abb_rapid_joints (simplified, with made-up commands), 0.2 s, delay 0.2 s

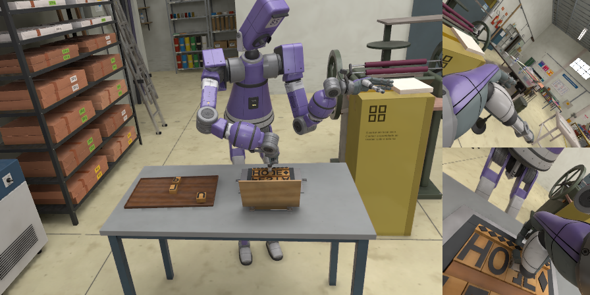R joints 84 18 -97 85 104 -75 -101, 324 12 26, -1 3 -100, -95 32 2, 3, tips 17 34 106, 19 58 108, 6 45 63, -11 43 56. L joints 35 6 20 132 118 79 -68, 389 509 387, 71 69 -14, 69 -72 -6, 96, tips 15 12 123, 21 -106 124, 4 -106 125, -13 -107 122. Torso joints 465. Base. Camera 1723 -324 820, -91 7 -42, 12 99 -9
T_ROB_R: MoveAbsJ [84.1,18.3,-96.9,84.9,103.8,-75.4,-100.9], v10, fine, tool0;
T_ROB_R: g_MoveTo 2.7;
T_ROB_R: Set_thumb [17.5,33.6,106.2];
T_ROB_R: Set_index [19.4,57.9,108.0];
T_ROB_R: Set_middle [6.5,44.6,63.0];
T_ROB_R: Set_ring [-10.8,42.9,55.7];
T_ROB_L: MoveAbsJ [35.4,6.5,20.3,132.4,118.4,79.1,-68.4], v10, fine, tool0;
T_ROB_L: g_MoveTo 96.0;
T_ROB_L: Set_thumb [15.0,12.0,123.1];
T_ROB_L: Set_index [21.1,-105.6,124.2];
T_ROB_L: Set_middle [4.0,-106.2,125.3];
T_ROB_L: Set_ring [-12.6,-106.9,121.5];
Set_torso [465.4];
Set_base [0.0,0.0,0.0];

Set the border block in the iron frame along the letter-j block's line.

T_ROB_R: MoveAbsJ [84.1,18.2,-97.0,84.7,103.8,-75.4,-101.0], v10, fine, tool0;
T_ROB_R: g_MoveTo 6.0;
T_ROB_R: Set_thumb [17.5,31.0,106.1];
T_ROB_R: Set_index [19.1,60.6,108.0];
T_ROB_R: Set_middle [6.5,44.6,62.9];
T_ROB_R: Set_ring [-10.8,43.0,55.6];
Set_base [0.0,0.1,0.0];
